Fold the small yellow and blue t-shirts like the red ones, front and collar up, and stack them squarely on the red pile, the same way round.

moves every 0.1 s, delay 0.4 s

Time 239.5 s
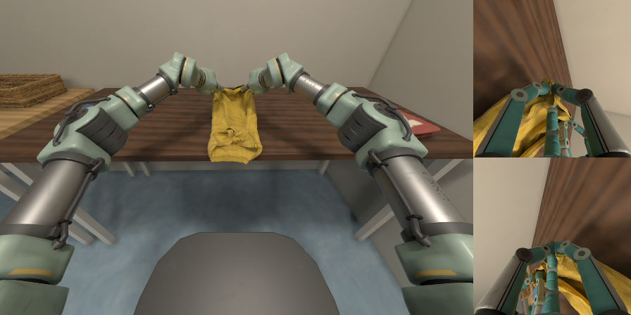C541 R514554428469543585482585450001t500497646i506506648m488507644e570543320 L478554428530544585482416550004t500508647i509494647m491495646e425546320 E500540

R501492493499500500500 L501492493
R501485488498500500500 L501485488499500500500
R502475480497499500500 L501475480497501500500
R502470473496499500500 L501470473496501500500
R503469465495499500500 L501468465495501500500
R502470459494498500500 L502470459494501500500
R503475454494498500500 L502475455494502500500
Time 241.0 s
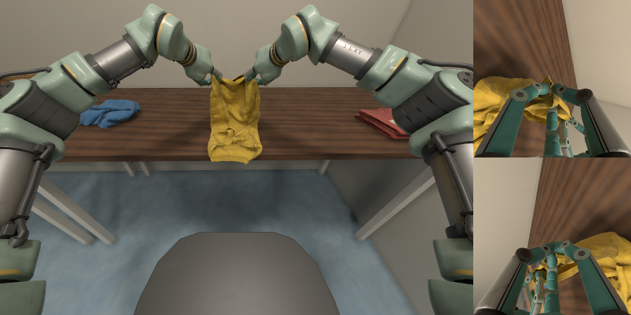C541 R515537397466555577483577438001t500497646i506506648m488507644e589526310 L480537397533555577483423562004t500508647i509494647m491495646e408530311 E500540

R501521453 L501521452498501499500
R501525455498499501500 L501525455498501499500e482507491
R500528458 L500528458
R500528463 L500528464
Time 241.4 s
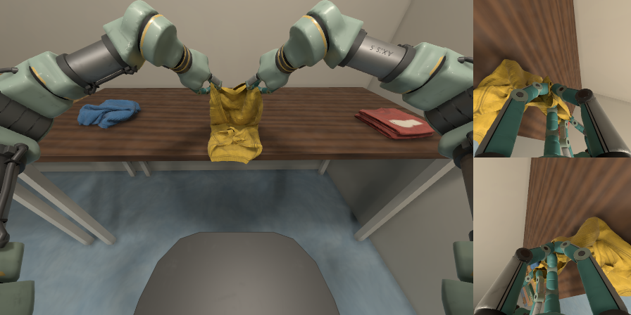C541 R516541380465557574483574435001t500497646i506506648m488507644e598526306 L481541380534557574483426565004t500508647i509494647m491495646e400530307 E500540

R500527470 L500527470499501500500
R500522478499499500500 L500522478
R500516485 L500516485
R500508491
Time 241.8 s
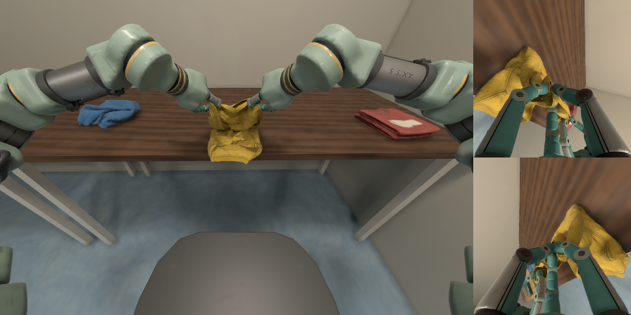C541 R516550365464558573483573433001t500497646i506506648m488507644e604529303 L481550365535558573483427566004t500508647i509494647m491494646e394533304 E500540

L500503496
hold
hold
hold
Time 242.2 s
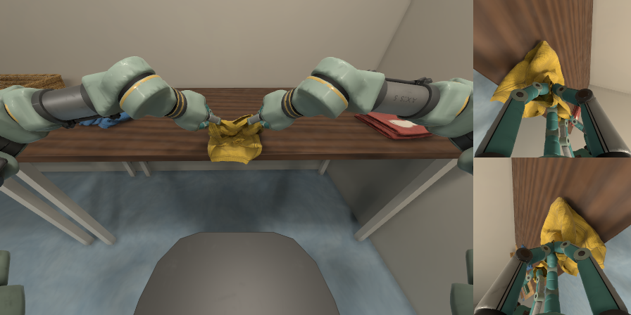C541 R516558358463559572484572433001t500497646i506506648m488507644e606532303 L481558358536559573483428567004t500508647i509494647m491494646e392536303 E500540

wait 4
R500501496500500501500 L501501495500500499500
R500504491 L501503491
R501508486 L500508486
R501512484e504503498 L500512484500501499500
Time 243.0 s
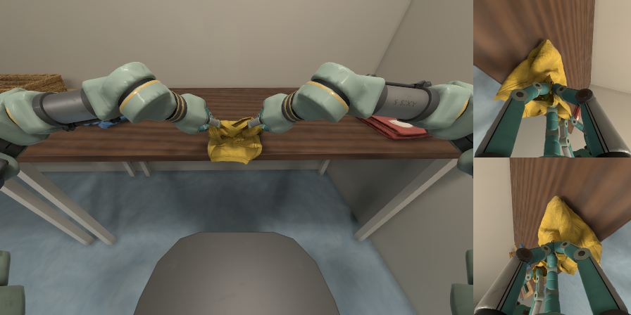C541 R516558358463559572484572433001t500497646i506506648m488507644e606532303 L481558358536559572483428567004t500508647i509494647m491494646e392536303 E500540

R500517483499499501500 L500518483
R500521485 L500521484
R500524487 L500524487
R500526490 L500525490
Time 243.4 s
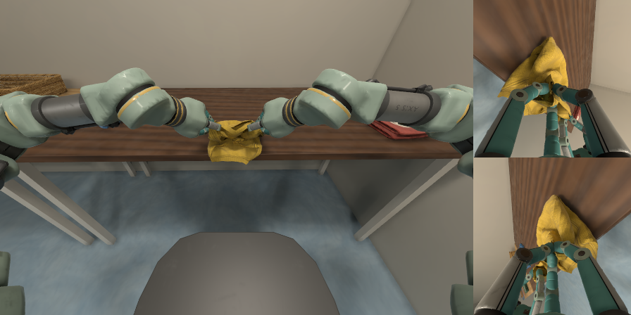C541 R516561354463559572483572433001t500497646i506506648m488507644e607533302 L481561354537559572483428567004t500508647i509494647m491494646e391538303 E500540

R500524492 L500524493
R500521495 L500521495
R500515497 L500516496
R500511498 L500511497
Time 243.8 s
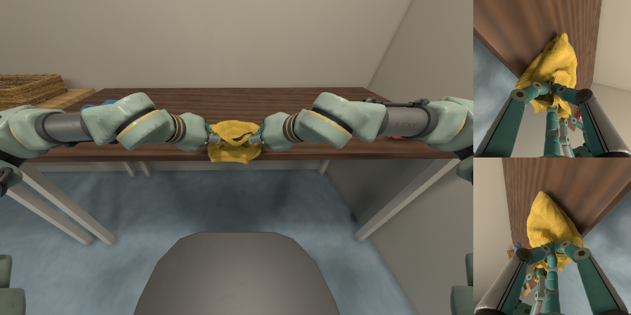C541 R516569350462559571483571432001t500497646i506506648m488507644e608537303 L481569350538559572483428567004t500508647i509494647m491494646e390542303 E500540

R500506498 L500506498
hold
hold
hold
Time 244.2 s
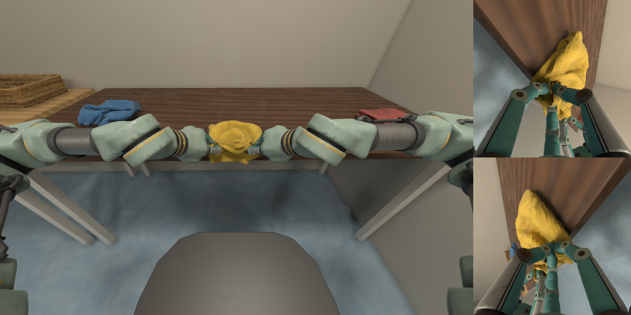C541 R516576349461559571483571432001t500497646i506506648m488507644e609542304 L481576348538559572483428568004t500508647i509494647m491494646e390547303 E500540

hold
hold
L500499500
R500498500 L501499500
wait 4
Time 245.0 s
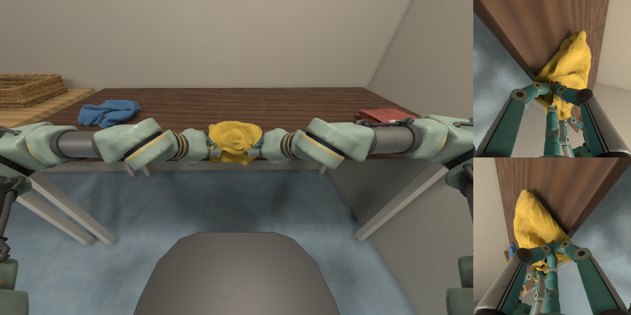C541 R516576348461559571483571432001t500497646i506506648m488507644e609542304 L481576348538559572483428568004t500508647i509494647m491495646e390547304 E500540

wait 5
Li469519472
Li501501496
Li509496500
Li511496500
Li513494501
Li514493502
Li514491502
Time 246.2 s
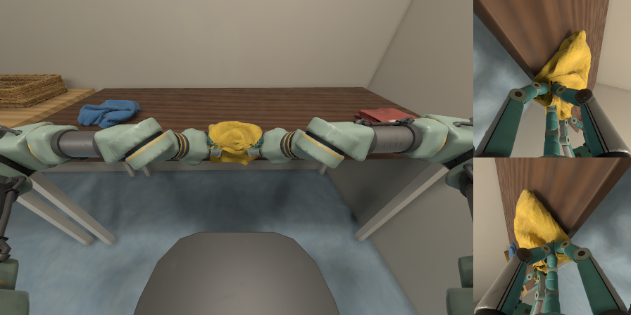C541 R516576349461559571483571432001t500497646i506506648m488507644e609542304 L481576348538559572483428568006t500505646i513491646m493491646e390547304 E500540

Li515491502
Li515490502
Li515490501
Li515488501
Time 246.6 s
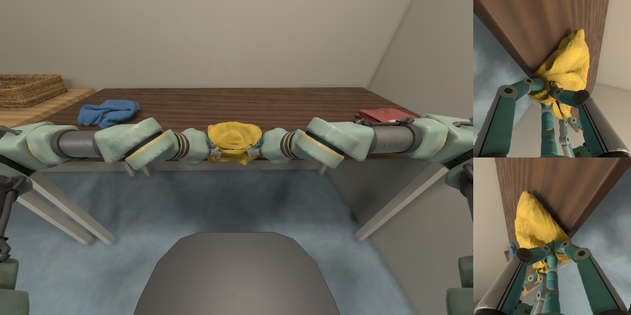C540 R516576349461559571483571432001t500497646i506506648m488507644e609542304 L481576348538558572483428567012t500500643i523488646m499485644e390547304 E500540

Li514487501
Li513486501
hold
hold
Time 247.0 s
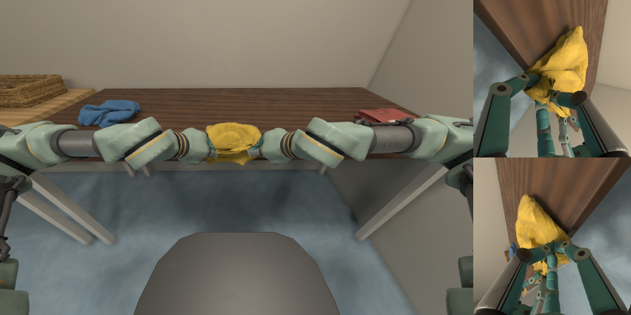C540 R516576349461559571483571432001t500497646i506506648m488507644e609542304 L482575348538558572483428567028t500492638i534487646m521492629e390547304 E500540

L499503501
hold
hold
hold
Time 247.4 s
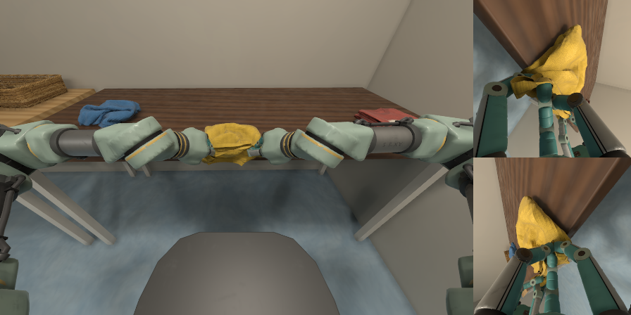C540 R516576349461559571483571432001t500497646i506506648m488507644e609542304 L481576348537559572483428567042t500483630i535482645m530508613e390547304 E500540

hold
hold
hold
hold
L500495500
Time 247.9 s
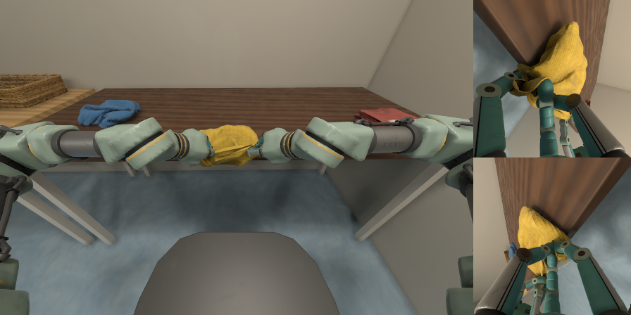C540 R516576349461559571483571432001t500497646i506506648m488507644e609542304 L481576348537559572483429568052t500481627i544473646m530509612e390547304 E500540

L500491500e500493499
L500488500
L500487500
hold
L500494500
Li501501500
hold
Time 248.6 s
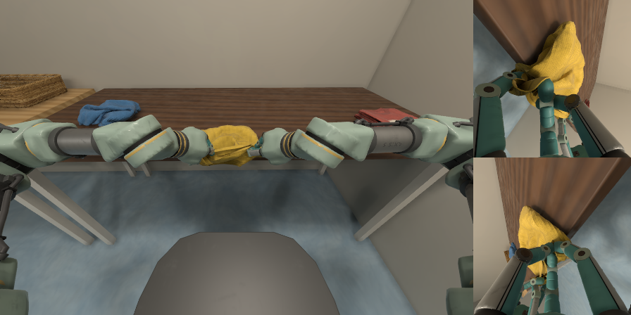C541 R516576349461559571483571432001t500497646i506506648m488507644e609542304 L481574348537559572483429568054t500480627i546472646m530510612e390545303 E500540

hold
hold
Lt500503499m487501510
Lt500516510m484499518
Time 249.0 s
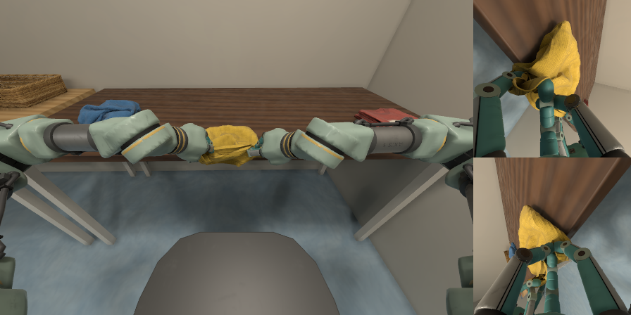C541 R516576349461559571483571432001t500497646i506506648m488507644e609542304 L481573348537559572482428568054t500480627i546472646m530510612e390544303 E500540

Lt500518512
Lt500515510m485496517
Lm485493516
Lt500503502m484492515
Lm484491514
Lm483491513
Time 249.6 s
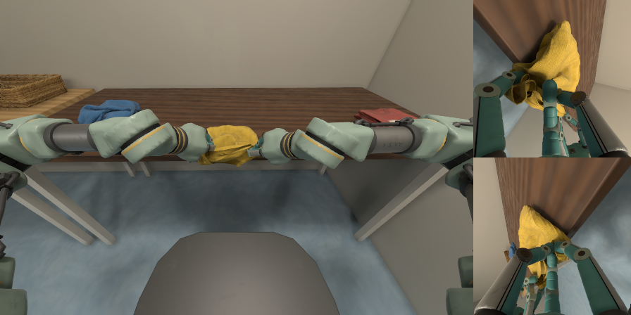C541 R516576349461559571483571432001t500497646i506506648m488507644e609542304 L481573348537559572483428568037t500497638i546472646m520510623e390544303 E500540

Lm482491513
Lt500499500m482492513
Lt500502502
Lt500504503
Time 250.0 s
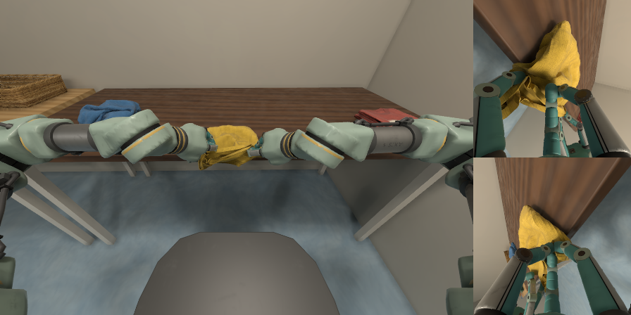C541 R516576349461559571483571432001t500497646i506506648m488507644e609542304 L481573348537559572483428568032t500503642i546472646m513506632e390544303 E500540

Lt500502502m482494511
hold
hold
Lm496500502
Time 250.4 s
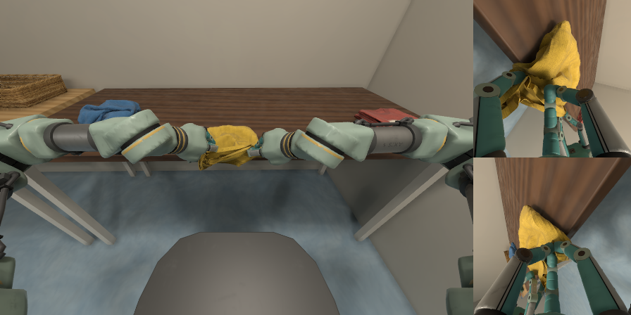C541 R516576349461559571483571432001t500497646i506506648m488507644e609542304 L481573348537559572483428568031t500507646i546472646m509501636e390544303 E500540

hold
hold
hold
hold
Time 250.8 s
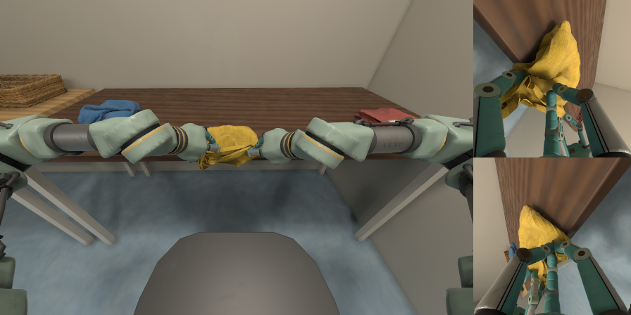C541 R516576349461559571483571432001t500497646i506506648m488507644e609542304 L481573348537559572483428568031t500509647i546472646m494496646e390544303 E500540

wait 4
L498496499t500518499i473518499m483491500
L495493499t500526499i477516499m475486500
L492490498t500529499i484511498m473485500
L490489497499500500500t500518500i501500500
L489491493498498498500t500509500i509495501m491495500
R500499499 L489493489496496496500i510494501
L492498484495495495500
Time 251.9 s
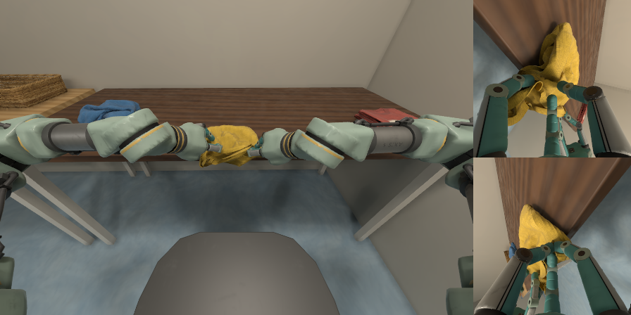C541 R516576349461559571483571432001t500497646i506506648m488507644e609542304 L480572348537559572483428568042t500529647i527485646m477486647e389543302 E500540

L495501482494494495500
L497503480494494495500
R500499499 L498504480494494495500
L499504481495496496500
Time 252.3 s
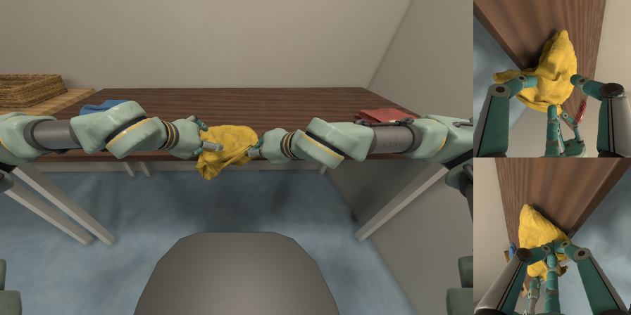C541 R516576349461559571483571432001t500497646i506506648m488507644e609542304 L477569346537560571479431569065t500542647i534481647m464479647e386543299 E500540

L500504483496497497500
L500503487497497498500
L500502491
L500501495499499499500
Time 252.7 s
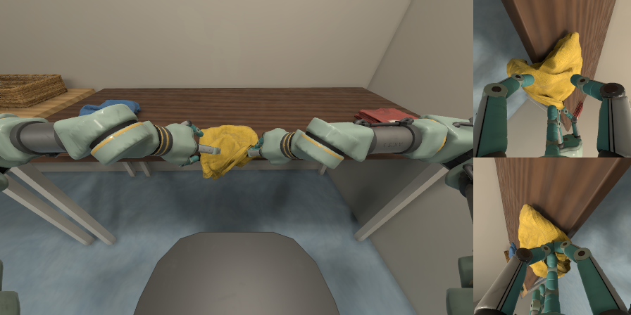C541 R516577349461559571483571432001t500497646i506506648m488507644e609542304 L475571340536562569470438572067t500542647i536479647m464479647e385543299 E500540

hold
hold
hold
hold
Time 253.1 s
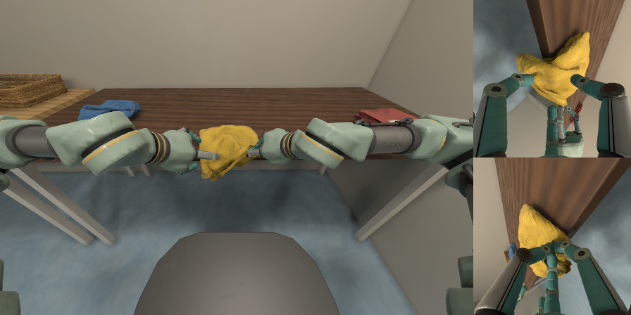C541 R516577349461559571483571432001t500497646i506506648m488507644e609542304 L475572336535564568466441573067t500542647i536479647m464479647e385543299 E500540

hold
hold
hold
hold
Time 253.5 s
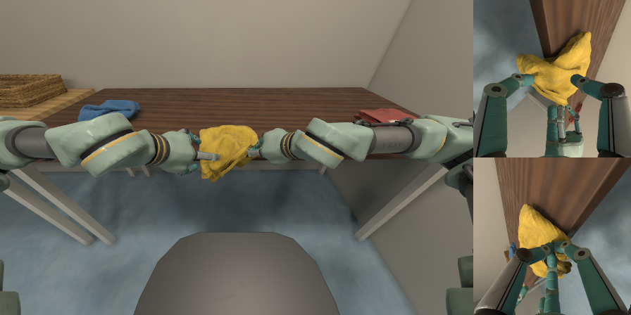C541 R516577349461559571483571432001t500497646i506506648m488507644e609542304 L475572335536564568466441573067t500542647i536479647m464479647e385543299 E500540

hold
hold
hold
hold
